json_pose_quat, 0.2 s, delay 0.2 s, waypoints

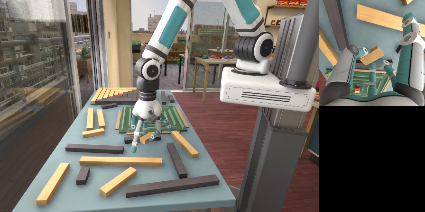R 405 313 60, 1 0 -100, 92 -38 1, 23, tips 0 -21 147, 98 -32 141, 9 17 145, -9 17 145, -99 -32 140. Base. Camera 180 906 424, 27 -89 -36, -95 -30 3
{"arm": {"position": [0.405, 0.313, 0.060], "rotation": [0.003, 0.831, 0.556, 0.001], "gripper": 0.023, "thumb": [0.000, -0.021, 0.147], "index": [0.098, -0.032, 0.141], "middle": [0.009, 0.017, 0.145], "ring": [-0.009, 0.017, 0.145], "little": [-0.099, -0.032, 0.140]}, "base": [0.000, 0.000, 0.000]}

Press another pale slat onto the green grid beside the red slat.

{"arm": {"position": [0.437, 0.229, 0.073], "rotation": [0.002, 0.756, 0.655, 0.001], "gripper": 0.008, "thumb": [0.000, -0.004, 0.138], "index": [0.092, -0.030, 0.144], "middle": [0.008, 0.004, 0.140], "ring": [-0.008, 0.004, 0.140], "little": [-0.096, -0.031, 0.142]}, "base": [0.000, -0.001, 0.000]}
